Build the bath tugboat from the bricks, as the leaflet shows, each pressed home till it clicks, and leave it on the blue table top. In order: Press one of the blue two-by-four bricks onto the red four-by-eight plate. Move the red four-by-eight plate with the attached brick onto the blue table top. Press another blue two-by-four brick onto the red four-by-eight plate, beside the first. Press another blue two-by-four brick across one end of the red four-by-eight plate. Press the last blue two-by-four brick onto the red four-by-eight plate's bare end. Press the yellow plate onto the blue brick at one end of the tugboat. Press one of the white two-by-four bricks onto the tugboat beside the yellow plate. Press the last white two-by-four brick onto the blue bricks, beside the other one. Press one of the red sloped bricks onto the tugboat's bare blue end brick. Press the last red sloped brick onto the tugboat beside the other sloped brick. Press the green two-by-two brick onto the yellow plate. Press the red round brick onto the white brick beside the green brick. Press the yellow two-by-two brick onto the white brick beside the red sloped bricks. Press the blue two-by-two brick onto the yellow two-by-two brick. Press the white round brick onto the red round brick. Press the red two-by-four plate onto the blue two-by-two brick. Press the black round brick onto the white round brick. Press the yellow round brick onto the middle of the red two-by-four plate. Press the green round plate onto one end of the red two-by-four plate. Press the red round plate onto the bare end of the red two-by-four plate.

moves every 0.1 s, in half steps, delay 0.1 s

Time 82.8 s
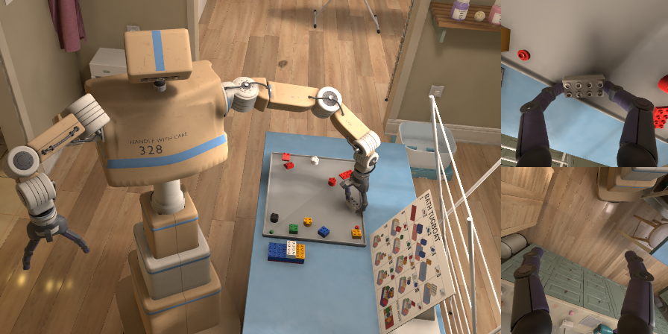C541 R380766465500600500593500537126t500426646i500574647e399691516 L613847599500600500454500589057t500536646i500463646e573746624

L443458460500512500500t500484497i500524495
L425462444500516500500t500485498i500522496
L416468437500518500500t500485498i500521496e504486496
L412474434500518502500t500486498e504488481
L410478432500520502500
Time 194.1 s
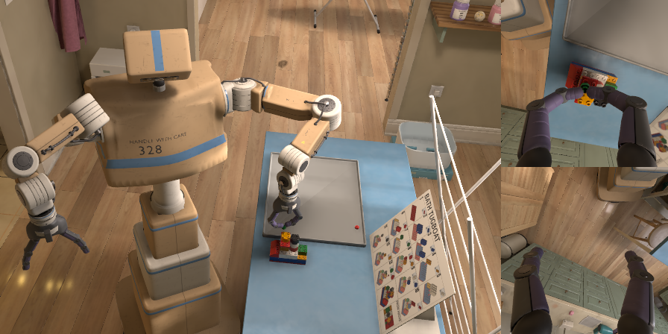C541 R380766465500600500593500537126t500426646i500574647e399690516 L539827548500600500598500522004t500511629i500491630e567732586

hold
hold
L500504502498500496500
L500510502497500494500
L500518502498500496500
L500522502
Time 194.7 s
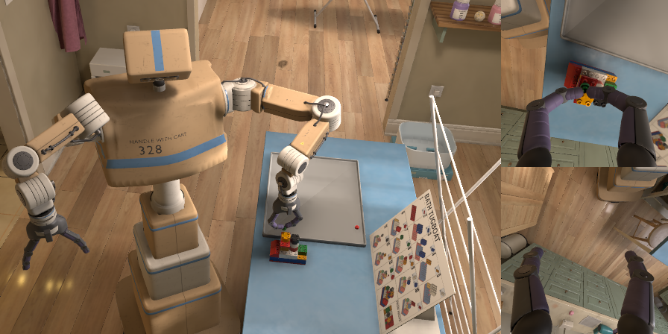C541 R380766465500600500593500537126t500426646i500574647e399690516 L539829548502600499598498522004t500511629i500491630e567734585

L500518502
L498512500
L496508500
L498506500
L498504500
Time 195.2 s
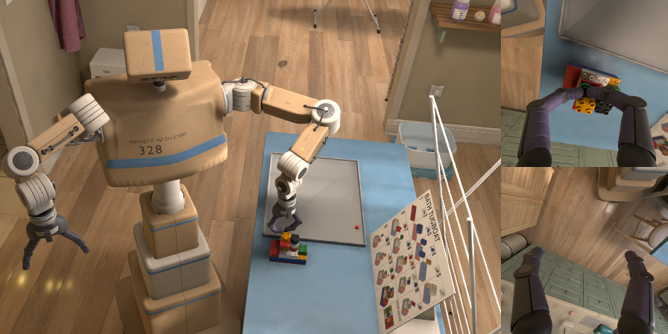C541 R380766465500600500593500537126t500426646i500574647e399690516 L539833547502600498598498522004t500511629i500491630e567736584

L498506502
L498508502
L498508500
hold
hold
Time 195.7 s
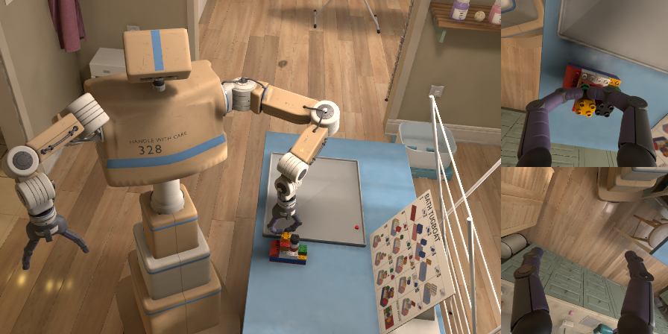C541 R380766465500600500593500537126t500426646i500574647e399690516 L539834547502600498598498522004t500511629i500491629e566737584

L498500502t500498500i500503500
L498498502t500499500i500501500
L498496502t500501500i500499500
L498494502t500503500i500497500
L500486504
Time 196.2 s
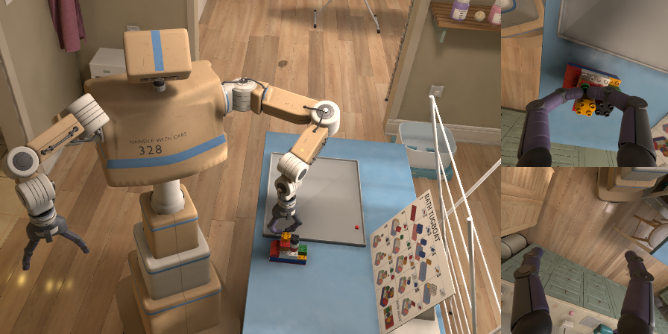C541 R380766465500600500593500537126t500426646i500574647e399690516 L539834547502600498598498522006t500512629i500490629e567737584

L503478508500498500500t500503500i500496500
L515478524500492500500t500502501i500497501
L533484542500484500500i500497501e520490548
L553490560500478500500e524490570
L568496569500472500500
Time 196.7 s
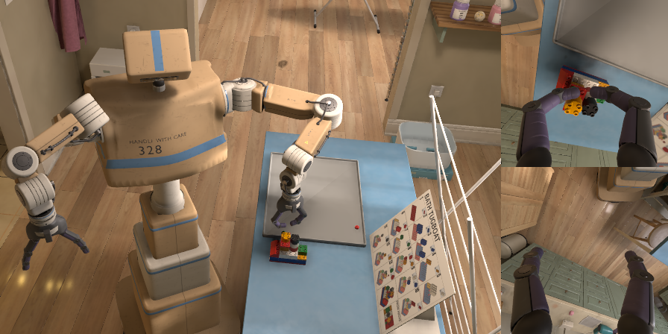C541 R380766465500600500593500537126t500426646i500574647e399690516 L546830555502600498595498532014t500516630i500485630e571734595

L579500571500468502500
L586504567502466502500
L593506560502464500500
L599510551502464500500
L599512539500464500500
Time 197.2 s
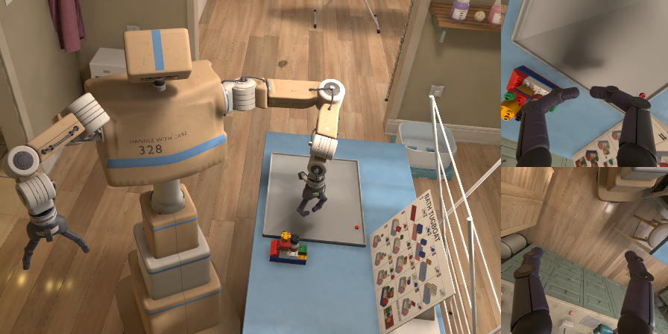C541 R380766465500600500593500537126t500426646i500574647e399690516 L571832571501600500580500560014t500516630i500485630e574737618

L602514528500464500500
L605518518500466498500
L606522510500466498500
L601526500500468498500
L596528493500472498500
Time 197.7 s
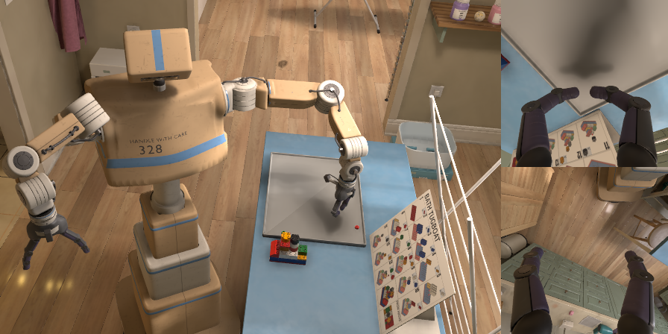C541 R380766465500600500593500537126t500426646i500574647e399690516 L599838576499600500557500582014t500516630i500485630e574740615

L579534489500476498500
L557536487500482498500
L531530490
L513522494500496496500
L500510498
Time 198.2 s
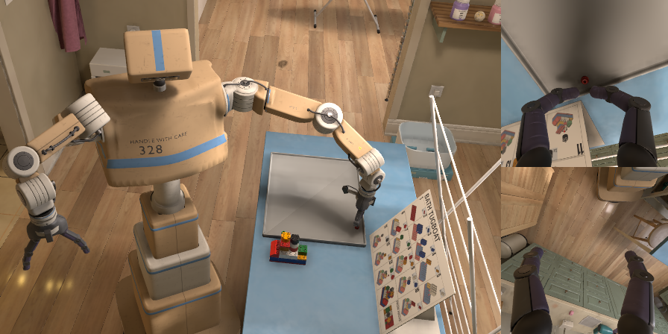C541 R380766465500600500593500537126t500426646i500574647e399690516 L613847574499600500546500589014t500516630i500485630e571749599

hold
hold
L496496500
L496498500
L494504503
L494510503
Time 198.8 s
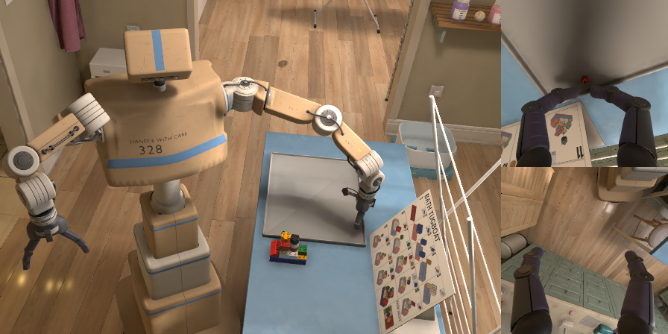C541 R380766465500600500593500537126t500426646i500574647e399690516 L613848573500600500545500589014t500516630i500485630e571750599

L494518501
L494526501
L494520501
L496512502t500494500i500505500
L496504502500500500500
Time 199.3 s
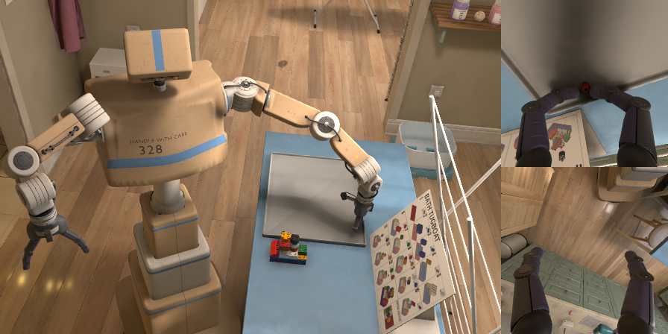C541 R380766465500600500593500537126t500426646i500574647e399690516 L612854573500600500545500589014t500516630i500485630e569754596

hold
Lt500501500i500505500
Lt500501499i500501499
Lt500499498i500504497
L496494502t500497498
L496486502i500503499
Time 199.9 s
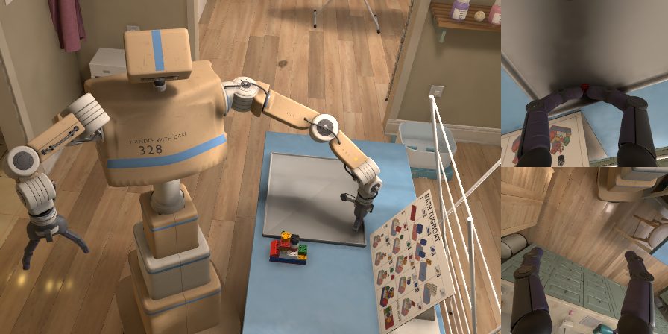C541 R380766465500600500593500537126t500426646i500574647e399690516 L613854573500600500545500589004t500511629i500490629e569755595

L494476503500502500500
L483460496500508500500i500503499
L469446490500514500500i500504498
L447440478500528500500t500497499
L430442468500540500500
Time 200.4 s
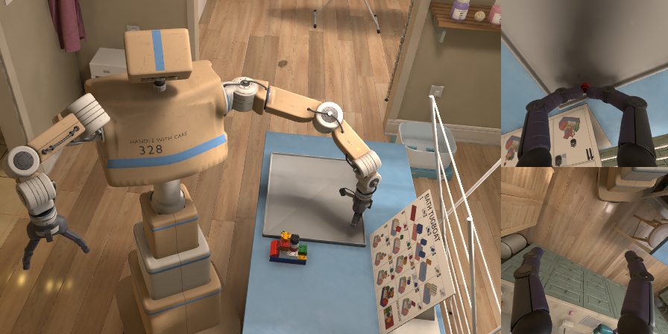C541 R380766465500600500593500537126t500426646i500574647e399690516 L607844570501600500556500583004t500511629i500490630e573745603

L417448461500548502500
L408454456500552502500e502466500
L404460455502554502500
L404464455502556502500
L404468453500558502500
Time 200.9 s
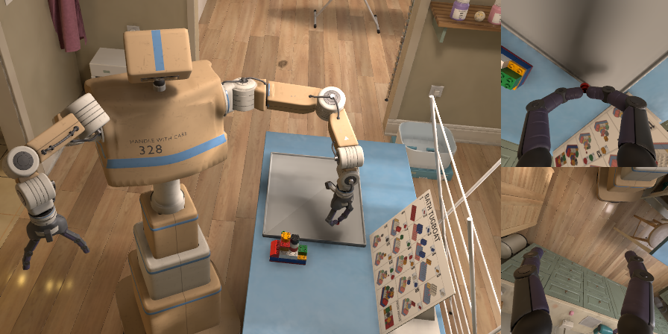C541 R380766465500600500593500537126t500426646i500574647e399690516 L584833559501600500588499548004t500511629i500490630e573737605

L404470453500558502500
L402472453500558502500
L402474455500556502500
L402476453500556502500e478484434
L404478453500556500500e471482427
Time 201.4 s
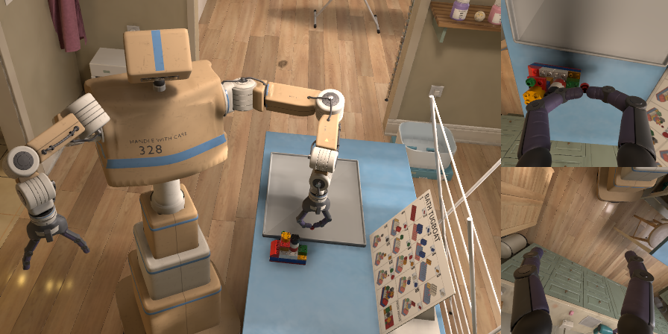C541 R380766465500600500593500537126t500426646i500574647e399690516 L559827546500600500600500497004t500511629i500490630e570733593

L408482454500554500500e470484429
L411484458500552502500e466488431
L428492466500542502500
L447500476500532500500
L473508489500516500500
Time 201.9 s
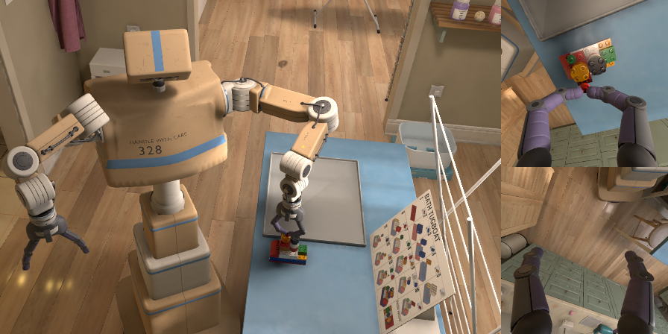C541 R380766465500600500593500537126t500426646i500574647e399690516 L538824536501600500590499456004t500511629i500490630e562730577

L490514497
L498510502
hold
hold
hold
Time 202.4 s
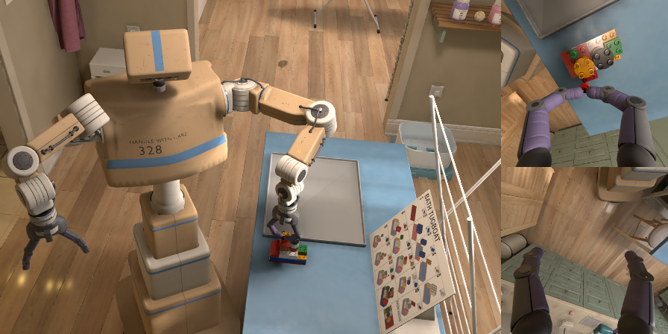C541 R380766465500600500593500537126t500426646i500574647e399690516 L537827535500600500589500455004t500511629i500490630e561731576

L500502502
L502510502500500502500
L502518502
L500520504
L498518504
L498512504
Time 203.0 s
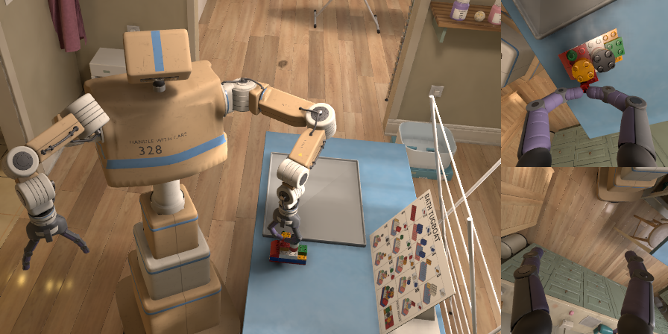C541 R380766465500600500593500537126t500426646i500574647e399690516 L538831535499600500589501455004t500511629i500490630e561734576

L498508504
L498504504
L498504504
L498506504
L498508504
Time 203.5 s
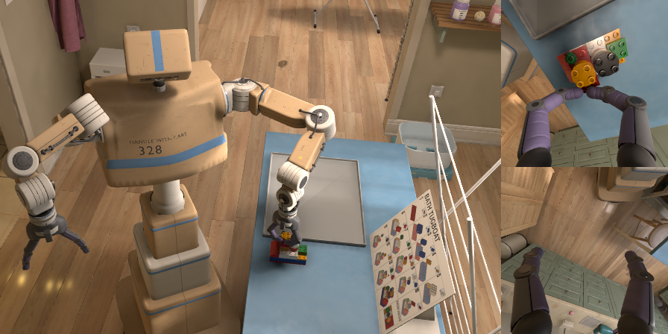C541 R380766465500600500593500537126t500426646i500574647e399690516 L538833536499600500589501454004t500511629i500490630e561736575

L498508504
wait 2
L498500502t500498500i500503499
L498498502t500499500i500501500
L498496502t500501500i500499500
L498492502t500503500i500497500
L498484502
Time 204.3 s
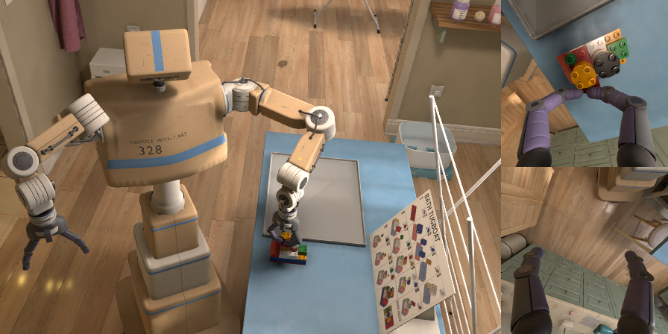C541 R380766465500600500593500537126t500426646i500574647e399690516 L538834536499600500589501454005t500511629i500490629e561736575

L498472502t500505500i500494500
L494454503t500515501i500483501
L484434502t500517502i500483501
L462420504t500513502e489448493
L441416509e478432484
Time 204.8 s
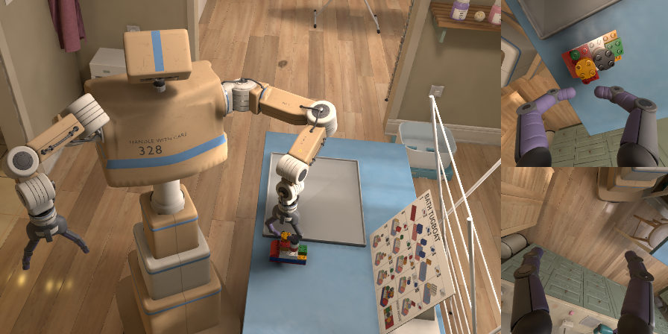C541 R380766465500600500593500537126t500426646i500574647e399690516 L536823536499600500589500455037t500528630i500474630e561728577

L423420511i500497500e467438474
L413428512e460440470
L419444511t500500499e456444471
L431460510e461462472
L451474508e471478479
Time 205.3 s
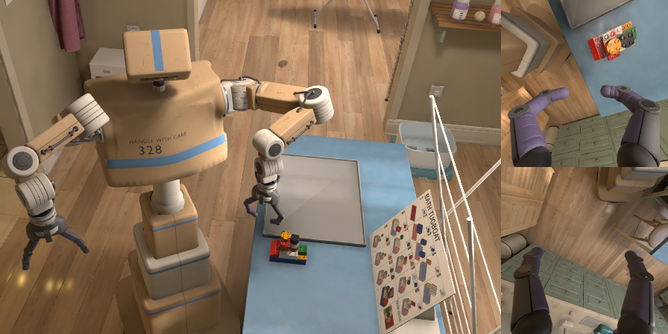C541 R380766465500600500593500537126t500426646i500574647e399690516 L516805538500600499589500455045t500531631i500470631e552713570

L469484508
L485492506
hold
hold
L500498502
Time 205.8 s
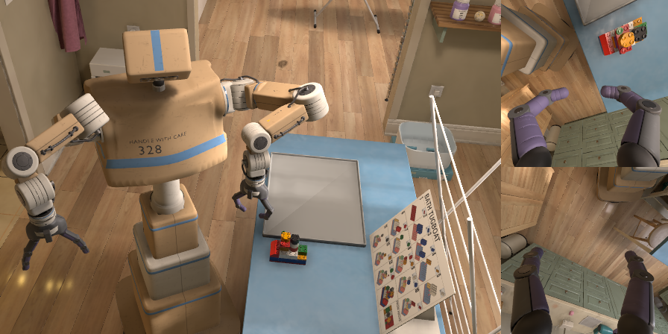C541 R380766465500600500593500537126t500426646i500574647e399690516 L510802539499600500589500455045t500531630i500469631e550711569

hold
hold
hold
hold
hold
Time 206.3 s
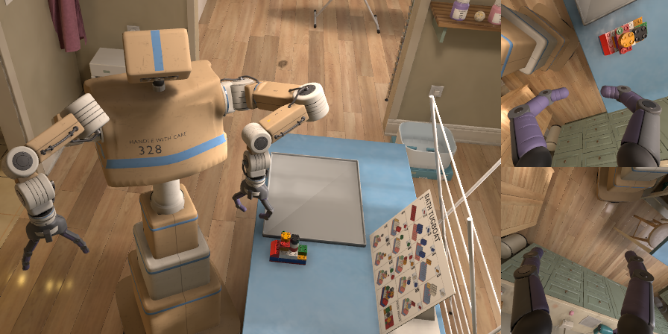C541 R380766465500600500593500537126t500426646i500574647e399690516 L510802539499600500589501455045t500531630i500469631e550711569

L500498502
hold
hold
hold
hold
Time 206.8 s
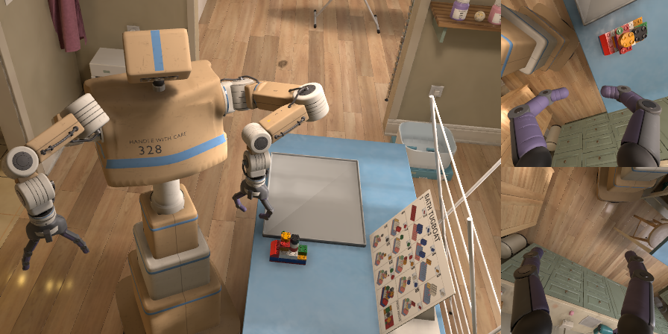C541 R380766465500600500593500537126t500426646i500574647e399690516 L511802539499600500589501455045t500531630i500469631e550711569

done
